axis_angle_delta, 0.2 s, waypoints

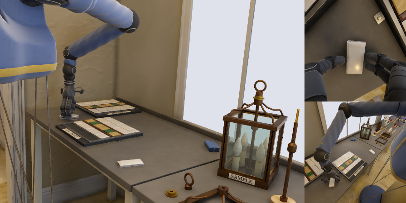R 591 215 25, 0 -1 -100, -87 -49 0, 53, tips 0 -38 163, 15 37 164, -15 38 164. Base. Camera -726 -1179 553, 83 52 -22, 54 -84 6

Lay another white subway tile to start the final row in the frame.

position: 0.0 0.0 -0.2; rotation: 0.91 -0.37 -0.18 0.1; gripper: 5.4; thumb: 0.0 0.0 0.0; index: 0.0 0.0 0.0; middle: 0.0 0.0 0.0
base: 0.0 0.0 0.0
